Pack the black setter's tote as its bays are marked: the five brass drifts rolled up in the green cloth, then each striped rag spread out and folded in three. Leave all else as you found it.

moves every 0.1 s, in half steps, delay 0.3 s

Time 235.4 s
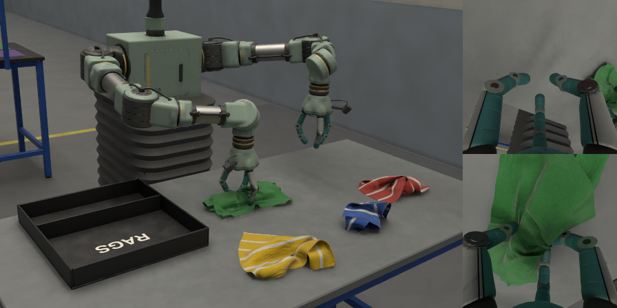C520 R511664605500600500446500584043t500453646i515517641m491517639e442598593 L568634648500600500511500401037t500527647i523487647m477487647e573575718

Rt500535490i487483491
R494502501
hold
Ri488484491m511481490
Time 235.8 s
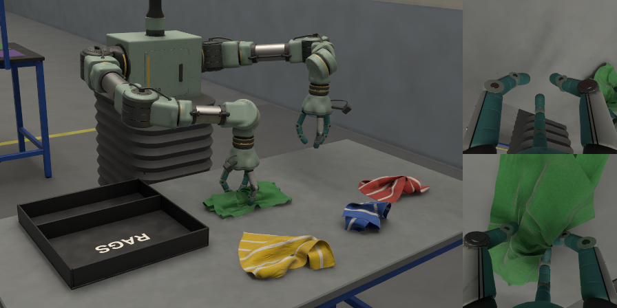C520 R512663605500600500446500584042t500454646i514517641m492517640e442598593 L568634648500600500511500401037t500527647i523487647m477487647e573575718

Rt500535489i488484491
Rm511480490
hold
hold
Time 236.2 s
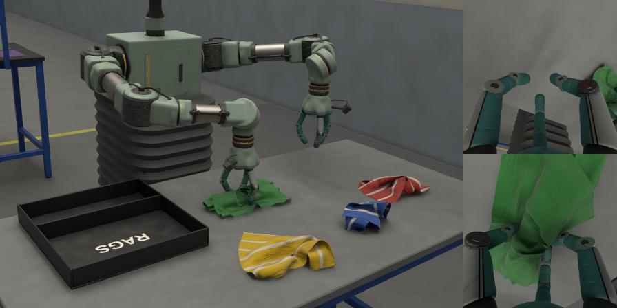C520 R512663605501600500446500584040t500455646i513516641m493517640e442597593 L568634648500600500511500401037t500527647i523487647m477487647e573575718

hold
hold
hold
hold
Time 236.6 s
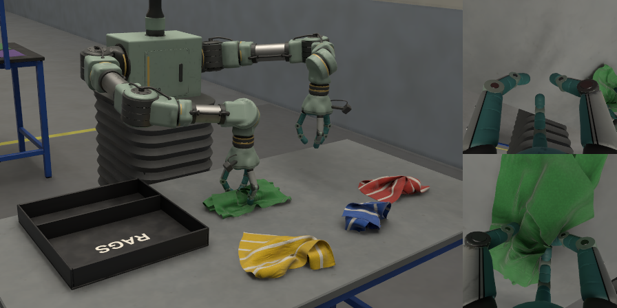C520 R512663605501600500446500584040t500456646i513516641m493517640e442597593 L568634648500600500511500401037t500527647i523487647m477487647e573575718

hold
hold
hold
hold
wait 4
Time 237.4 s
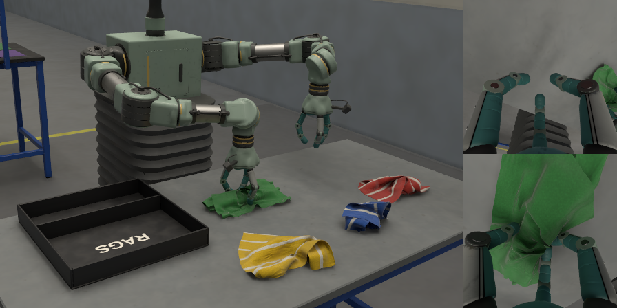C520 R512663605501600500446500584040t500456646i513516641m493517640e442597593 L568634648500600500511500401037t500527647i523487647m477487647e573575718

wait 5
L496498499
L497500498500496500500t500501500i501500500
L493504496500492500500t500504500i503498500m497498500
L493510493500482500500
L489516488500474500500i503498500m497498500
L488520485500468500500t500503500i503498500m497498500
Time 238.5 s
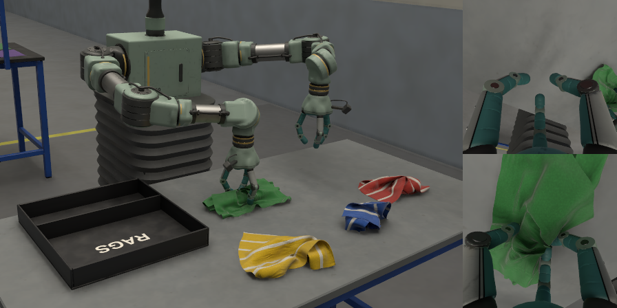C520 R512663605501600500446500584039t500456646i513516641m493517640e442597593 L568634648500600500512500401038t500527647i523487647m477487647e573575718

L487522484500464500500t500503500i503498500m497498500
L487524484500464500500t500505500i504498500m496498500
L485522483500462500500t500503500
L485524483500462500500t500505500i505498500m495497500
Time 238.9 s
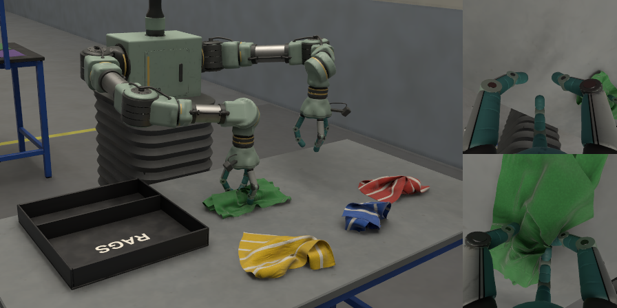C520 R512663605501600500446500584039t500456646i513516641m493517640e442597593 L567637646500600500524500403046t500531647i527484647m473484647e572577716

L485524483501462498500t500503500i503498500m497498500
L487524484501462498500t500506500i505497500m495497500
L485524483500462500500t500503500i503498500m497499500
L485522483500462500500t500506500i505497500m495497500
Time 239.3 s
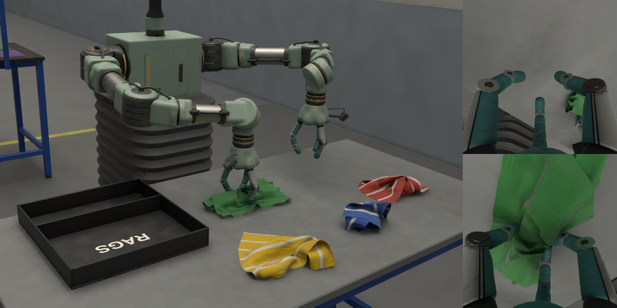C520 R512663605501600500446500584039t500456646i513516641m493517640e442597593 L565642643500600500546500411057t500537647i531482647m468482647e572581713

L485524483500462500500t500503500i503498500m497498500
L487524484500464500500t500506500i505497500m495497500
L487524484500464500500t500503500i503498500m497498500
L485522483500464500500t500506500i506497500m495497500
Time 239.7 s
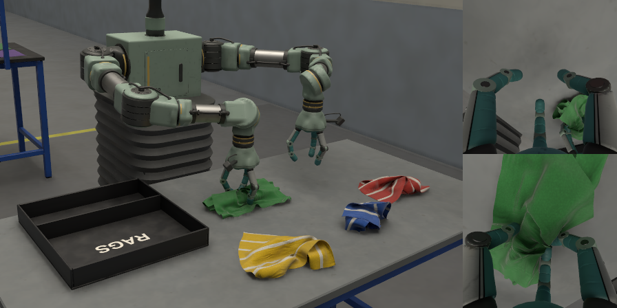C520 R512663605501600500446500584039t500456646i513516641m493517640e442597593 L563646640500600500564500423067t500542647i536479647m464479647e571585709

Ri487484491 L485522483500462500500t500503500i503498500
L487524484500462500500t500506500i505497500m494497500
L488522485500466500500t500503500m497498500
L489518488500472500500t500504500i504498500m496498500
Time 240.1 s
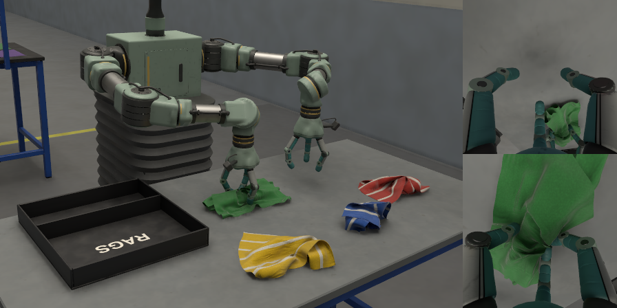C520 R512663605501600500446500584039t500456646i513516641m493517640e442597593 L561650637500600500577500436076t500546647i540477647m460477647e570587707

L491510492500480500500m498499500
hold
hold
hold
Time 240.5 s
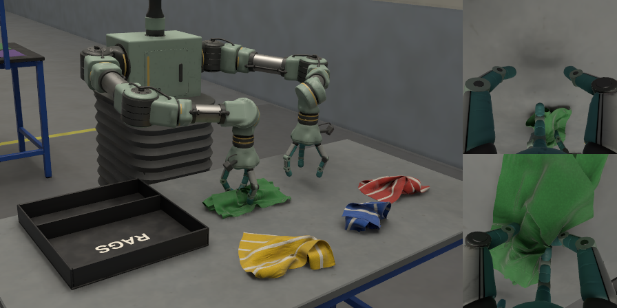C520 R512663605501600500446500584039t500456646i512516641m493517640e442597593 L559654635500600500588500452086t500551647i544474647m456474647e569591704

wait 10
R495506504
R495504504
R495500504m512480490
R493496503 L497498501
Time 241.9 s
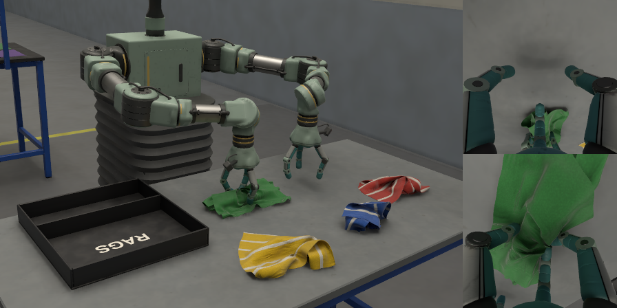C520 R512663605501600500446500584039t500457646i512516641m493517640e442597593 L559655634500600500590501457089t500553647i546474647m455474647e569592704

R495494504t500534489
R493492503
R495492504t500533489i486484490
R492494505t500530490m512482490
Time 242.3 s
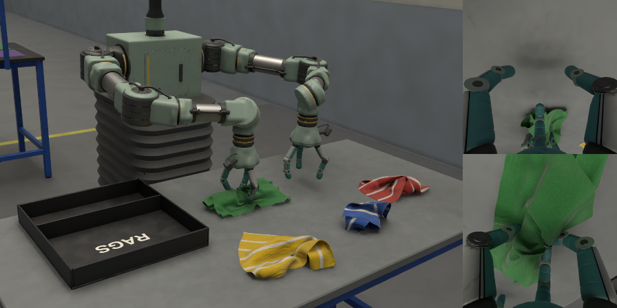C520 R512662605501600500446500584037t500458646i513515641m493516640e442597593 L559655634500600500590501457089t500553647i546474647m455474647e569592704

R495492504t500529490i485485489m513482489
R495490504
R496488502m513481488
R496486502t500529489i484484488m513480487
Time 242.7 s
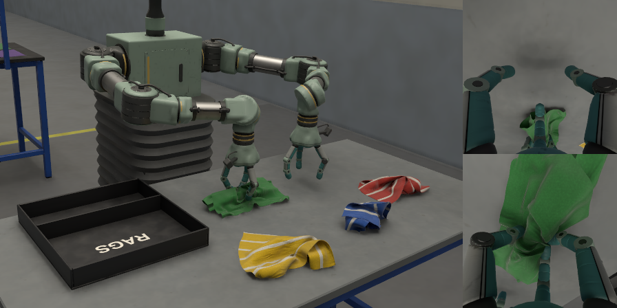C520 R512661605500600500446500584030t500465645i512513642m495514640e442596593 L559655634500600500590501457089t500553647i546474647m455474647e569592704

Ri483484488m514480487
R497488501t500529489
Rt500530489i483484487
hold
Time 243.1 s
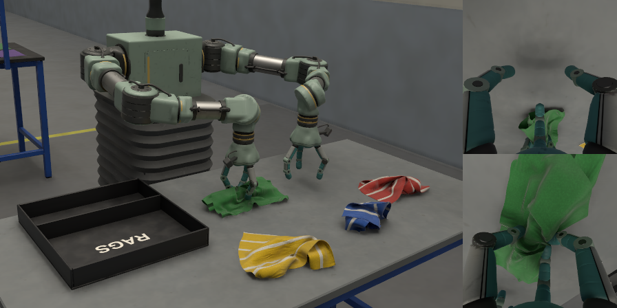C520 R511660605500600501446499584029t500466646i512514642m495515641e442595593 L559655634500600500590501457089t500553647i546474647m455474647e569592704

Rt500528488i482483486m515480485
Rt500518492i481488487m517486487
Rt500513495i481491488
hold
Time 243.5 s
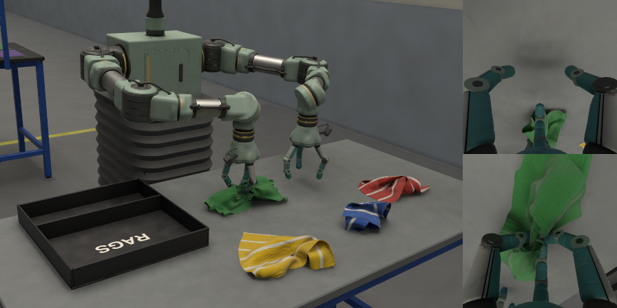C520 R511658605500600500446500584006t500485641i511504640m495504639e442594593 L559655635500600500590500457089t500553647i546474647m455474647e569592704

Rt500514494i480491487m518489487
Rt500515493i479490486m519489486
Ri478490486m519488486
Rt500515492
Rt500516492i477490485m520488485
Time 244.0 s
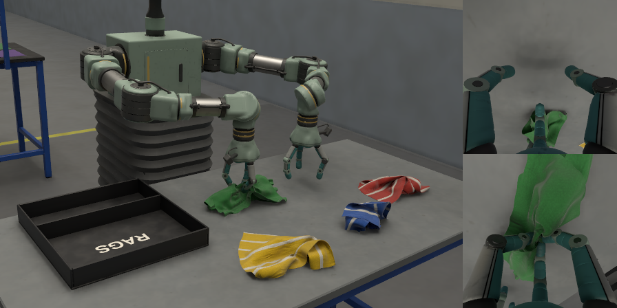C520 R512658605501600500446500584005t500486642i511504641m496503640e442594593 L559655634500600500590501457089t500553647i546474647m455474647e569592704

Rm520488484
R494506501i477489484
Rt500517491i476489483m521487483
R494504501
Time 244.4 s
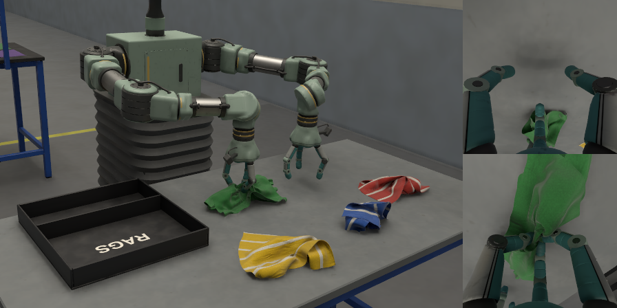C520 R512658605501600500446500584005t500486643i511504643m496503641e442594593 L559655634500600500590501457089t500553647i546474647m455474647e569592704

R494500501
R494496501
R496494502
R496490502t500517490m522487482
R496488502
R496484502
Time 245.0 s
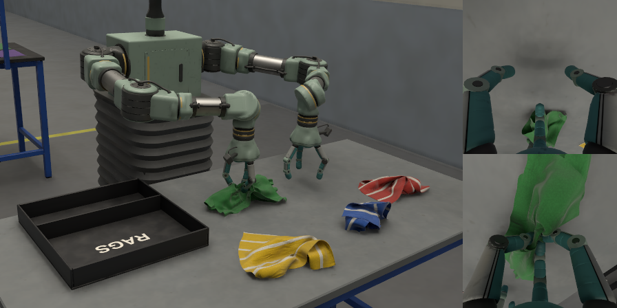C520 R511657605500600500446500584004t500487643i511503643m496503642e442593593 L559655634500600500590501456089t500553647i546474647m455474647e569592704

R497482501i475489482
R497482501t500517490
R497484501
R497486501
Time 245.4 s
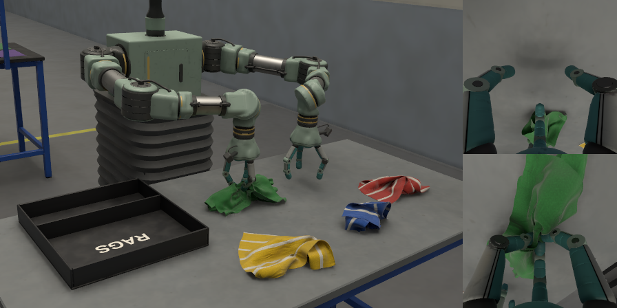C520 R511656605500600500446500584003t500487643i511503643m496502642e442593592 L559655634500600500590501457089t500553647i546474647m455474647e569592704

R497486501
R497486501
hold
R497490501
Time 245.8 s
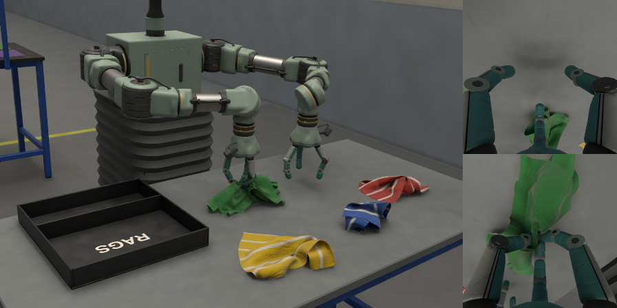C520 R511654605500600500446500584003t500487643i511502643m496502642e442591592 L559655634500600500590501457089t500553647i546474647m455474647e569592704

hold
hold
hold
hold
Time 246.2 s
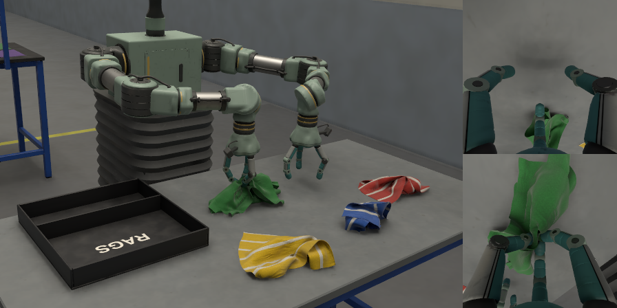C520 R511653605500600501446500584003t500487643i511502643m496502642e442590592 L559655634500600500590501457089t500553647i546474647m455474647e569592704

hold
hold
hold
hold
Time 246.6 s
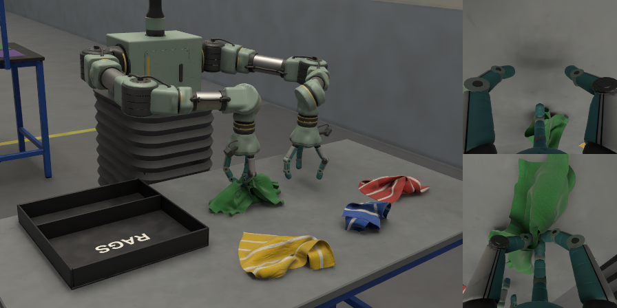C520 R511653605500600501446500584003t500487643i511502643m496502642e442590592 L559655634500600500590501457089t500553647i546474647m455474647e569592704

hold
hold
hold
hold
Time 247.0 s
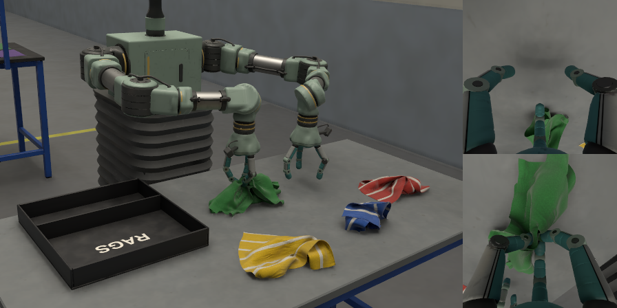C520 R511653605500600500446500584003t500487643i511502643m496502642e442590592 L559655634500600500590501457089t500553647i546474647m455474647e569592704

hold
hold
hold
hold
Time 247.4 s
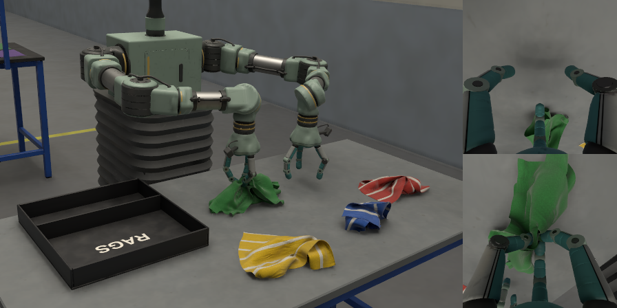C520 R511653605500600500446500584003t500487643i511502643m496502642e442590592 L559655634500600500590501457089t500553647i546474647m455474647e569592704

hold
hold
hold
hold
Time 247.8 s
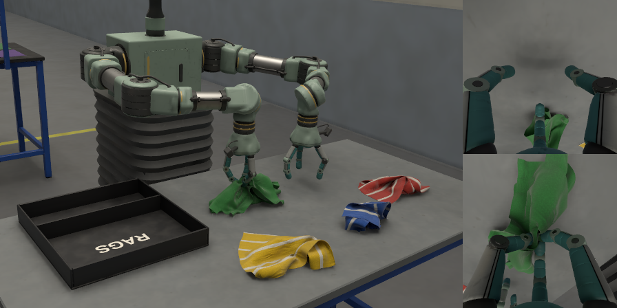C520 R511653605500600501446500584003t500487643i511502643m496502642e442590592 L559655634500600500590501457089t500553647i546474647m455474647e569592704

hold
hold
hold
hold
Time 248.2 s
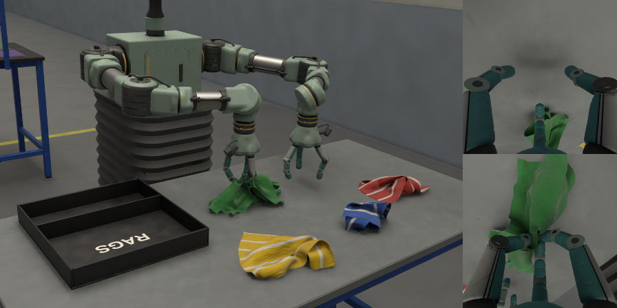C520 R511653605500600501446500584003t500487643i511502643m496502642e442590592 L559655634500600500590501457089t500553647i546474647m455474647e569592704

hold
hold
hold
hold
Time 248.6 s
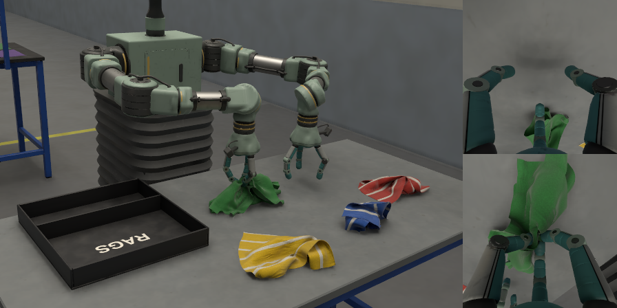C520 R511653605500600501446500584003t500487643i511502643m496502642e442590592 L559655634500600500590501457089t500553647i546474647m455474647e569592704

hold
hold
hold
hold
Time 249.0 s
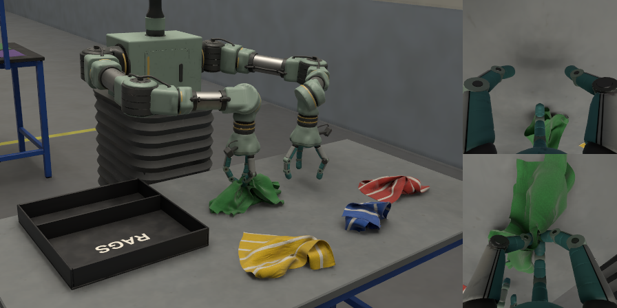C520 R511653605500600500446500584003t500487643i511502643m496502642e442590592 L559655634500600500590501457089t500553647i546474647m455474647e569592704

hold
hold
hold
hold
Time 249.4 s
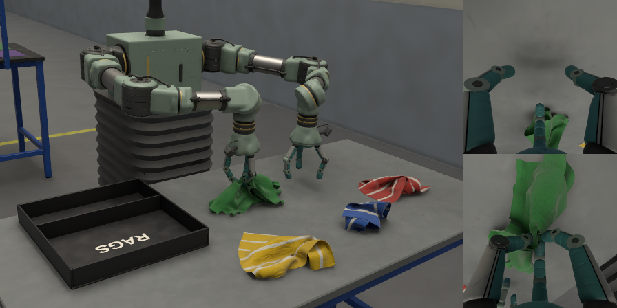C520 R511653605500600500446500584003t500487643i511502643m496502642e442590592 L559655634500600500590501457089t500553647i546474647m455474647e569592704

hold
hold
hold
hold
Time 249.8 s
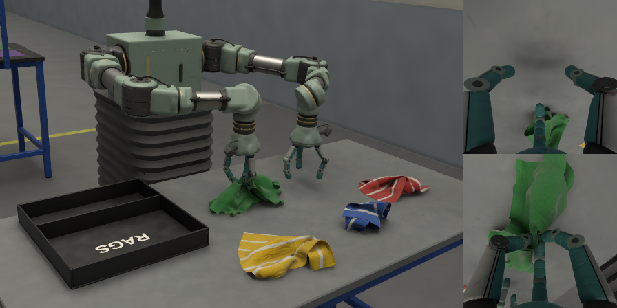C520 R511653605500600500446500584003t500487643i511502643m496502642e442590592 L559655634500600500590501457089t500553647i546474647m455474647e569592704

hold
hold
hold
hold
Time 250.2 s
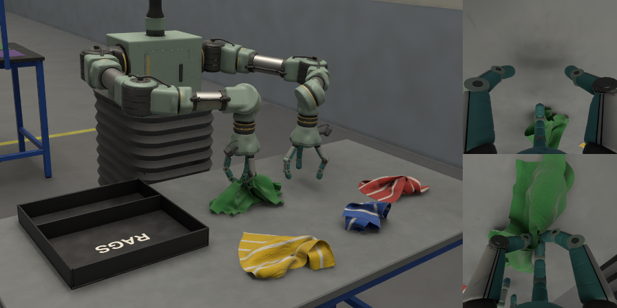C520 R511653605500600500446500584003t500487643i511502643m496502642e442590592 L559655634500600500590501457089t500553647i546474647m455474647e569592704

hold
hold
hold
hold
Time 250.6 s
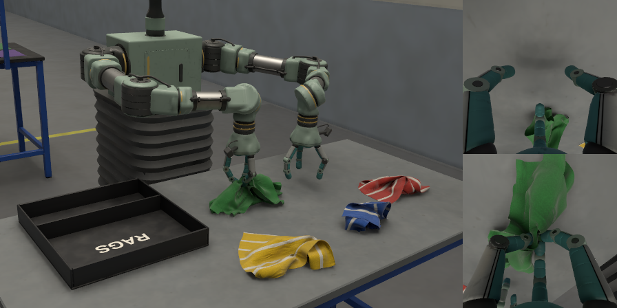C520 R511653605500600500446500584003t500487643i511502643m496502642e442590592 L559655634500600500590501457089t500553647i546474647m455474647e569592704

hold
hold
hold
hold
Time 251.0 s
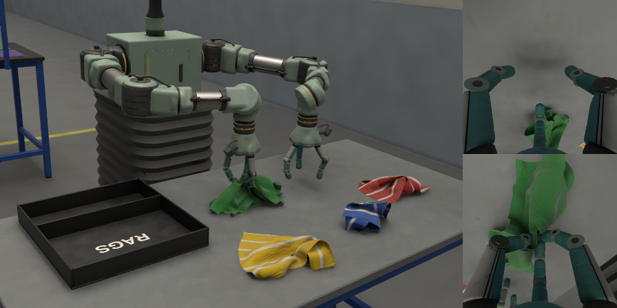C520 R511653605500600500446500584003t500487643i511502643m496502642e442590592 L559655634500600500590501457089t500553647i546474647m455474647e569592704

hold
hold
hold
hold
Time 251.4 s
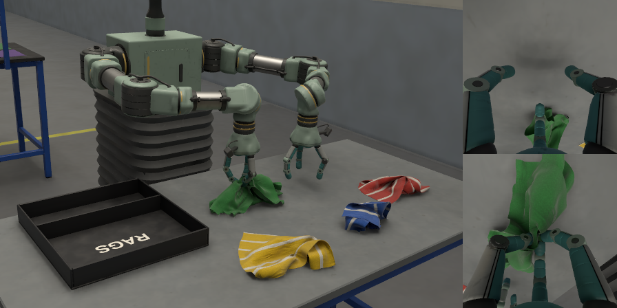C520 R511653605500600500446500584003t500487643i511502643m496502642e442590592 L559655634500600500590501457089t500553647i546474647m455474647e569592704

hold
R496494502
R496492502
R494490501
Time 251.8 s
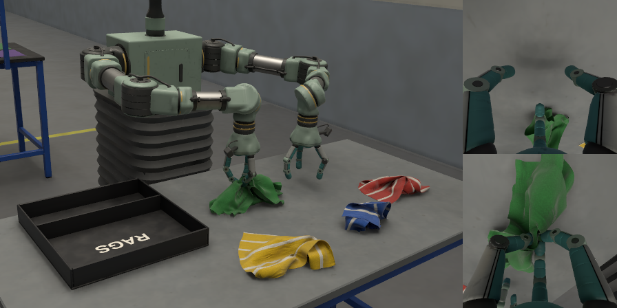C520 R511653605500600500446500584003t500487643i511502643m496502642e442590592 L559655634500600500590501457089t500553647i546474647m455474647e569592704

R496488499
R497488501
R497486501
R497486501
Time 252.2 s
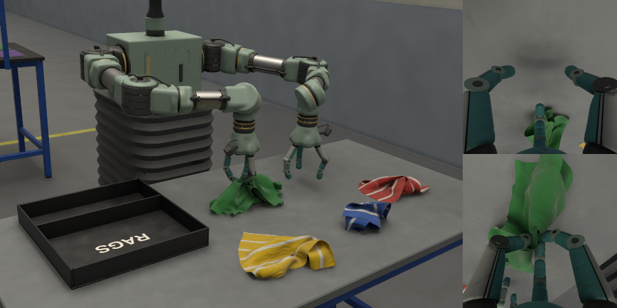C520 R511652605500600500446500584003t500487643i511502643m496502642e442590592 L559655634500600500590501457089t500553647i546474647m455474647e569592704

R497486501
R497488501
R497488501
R496488502
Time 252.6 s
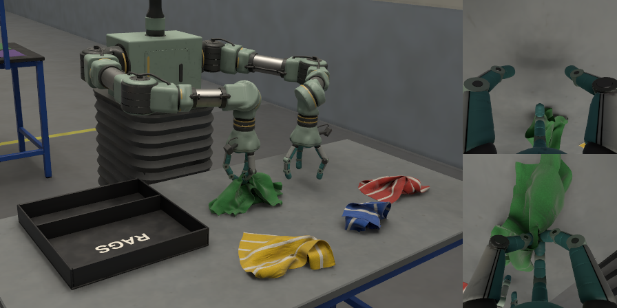C520 R511651605500600501446500584003t500487643i511502643m496502642e442589592 L559655634500600500590501457089t500553647i546474647m455474647e569592704

R496488502
hold
hold
hold
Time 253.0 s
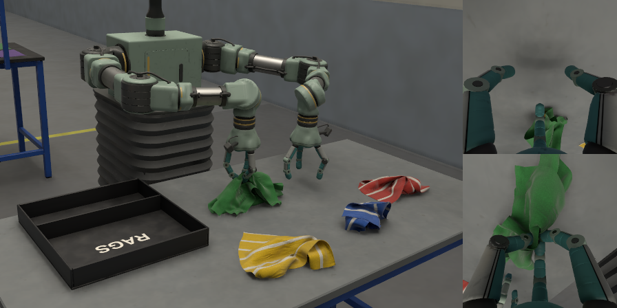C520 R511649605500600500446500584003t500487643i511502643m496502642e442588592 L559655634500600500590501457089t500553647i546474647m455474647e569592704

hold
hold
hold
hold
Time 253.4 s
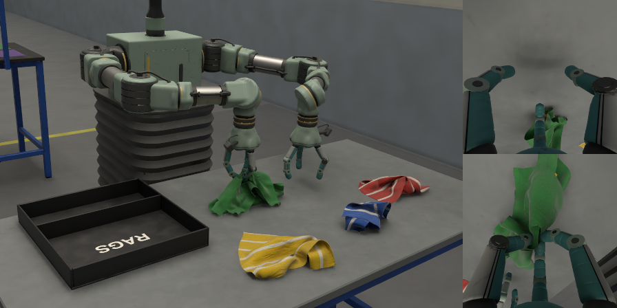C520 R511649605500600500446500584003t500487643i511502643m496502642e442588592 L559655634500600500590501457089t500553647i546474647m455474647e569592704

hold
hold
hold
hold
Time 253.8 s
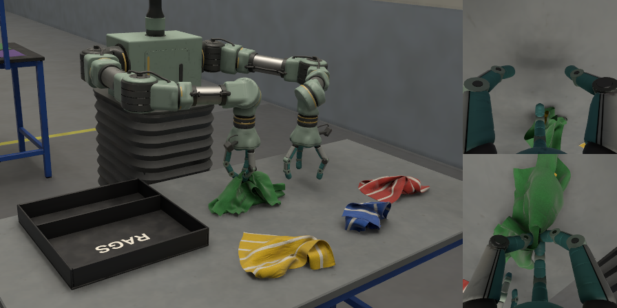C520 R511649605500600500446500584003t500487643i511502643m496502642e442588592 L559655634500600500590501457089t500553647i546474647m455474647e569592704

hold
hold
hold
hold
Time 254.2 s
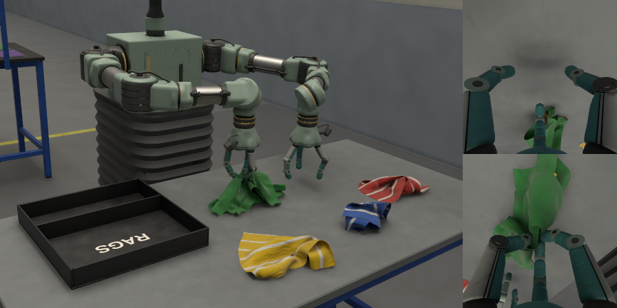C520 R511649605500600500446500584003t500487643i511502643m496502642e442588592 L559655634500600500590501457089t500553647i546474647m455474647e569592704

hold
hold
hold
hold
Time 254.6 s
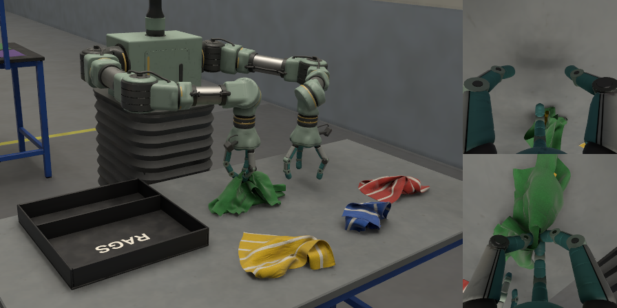C520 R511649605500600500446500584003t500487643i511502643m496502642e442588592 L559655634500600500590501457089t500553647i546474647m455474647e569592704

hold
hold
hold
hold
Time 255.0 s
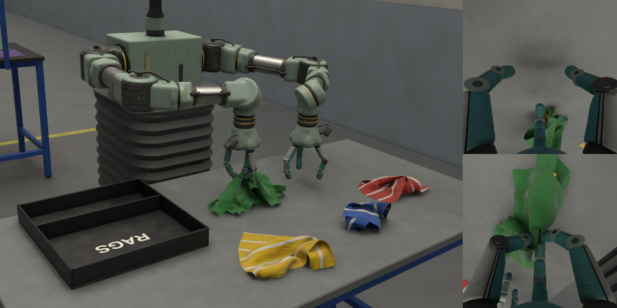C520 R511649605500600500446500584003t500487643i511502643m496502642e442588592 L559655634500600500590501457089t500553647i546474647m455474647e569592704

hold
hold
hold
hold
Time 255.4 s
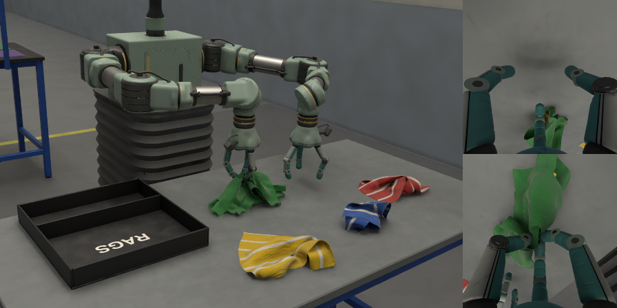C520 R511649605500600500446500584003t500487643i511502643m496502642e442588592 L559655634500600500590501457089t500553647i546474647m455474647e569592704

hold
hold
hold
hold
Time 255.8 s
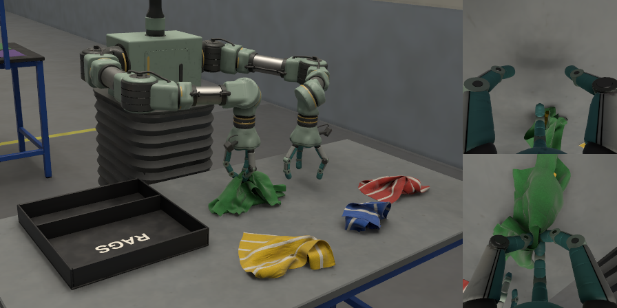C520 R511649605500600500446500584003t500487643i511502643m496502642e442588592 L559655634500600500590501457089t500553647i546474647m455474647e569592704

hold
hold
hold
hold
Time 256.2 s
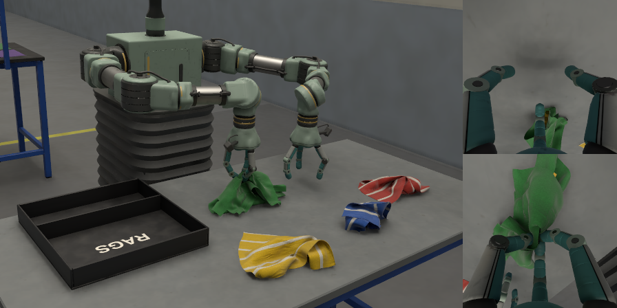C520 R511649605500600500446500584003t500487643i511502643m496502642e442588592 L559655634500600500590501457089t500553647i546474647m455474647e569592704

hold
hold
hold
hold
